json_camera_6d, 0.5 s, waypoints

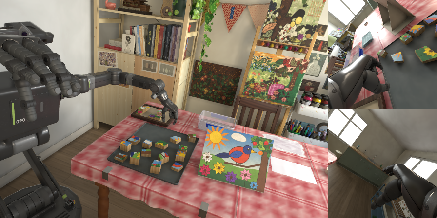R -176 -12 345, 46 89 6, 77 -36 -52, 96, tips 15 -12 123, 21 106 124, 4 106 125, -13 107 122, -28 104 102. L 32 73 1350, -12 90 41, -94 -24 23, 31, tips 15 -15 124, 15 -79 126, 6 -44 74, -10 -40 66, -21 -39 59. Base. Camera 702, 12 -90 -41
{"right": {"position": [-0.176, -0.012, 0.345], "rotation": [0.438, -0.285, 0.853, 0.775, -0.362, -0.519], "gripper": 0.096, "thumb": [0.015, -0.012, 0.123], "index": [0.021, 0.106, 0.124], "middle": [0.004, 0.106, 0.125], "ring": [-0.013, 0.107, 0.122], "little": [-0.028, 0.104, 0.102]}, "left": {"position": [0.032, 0.073, 1.350], "rotation": [-0.309, 0.360, -0.880, -0.943, -0.236, 0.235], "gripper": 0.031, "thumb": [0.015, -0.015, 0.124], "index": [0.015, -0.079, 0.126], "middle": [0.006, -0.044, 0.074], "ring": [-0.010, -0.040, 0.066], "little": [-0.021, -0.039, 0.059]}, "base": [0.000, 0.000, 0.000]}

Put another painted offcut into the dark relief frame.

{"right": {"position": [-0.176, -0.012, 0.345], "rotation": [0.437, -0.284, 0.853, 0.775, -0.363, -0.518], "gripper": 0.096, "thumb": [0.015, -0.012, 0.123], "index": [0.021, 0.106, 0.124], "middle": [0.004, 0.106, 0.125], "ring": [-0.013, 0.107, 0.122], "little": [-0.028, 0.104, 0.102]}, "left": {"position": [0.083, 0.170, 1.159], "rotation": [-0.216, 0.373, -0.902, -0.969, -0.194, 0.152], "gripper": 0.031, "thumb": [0.015, -0.015, 0.124], "index": [0.015, -0.079, 0.126], "middle": [0.006, -0.044, 0.074], "ring": [-0.010, -0.040, 0.066], "little": [-0.021, -0.039, 0.059]}, "base": [0.000, 0.000, 0.000]}
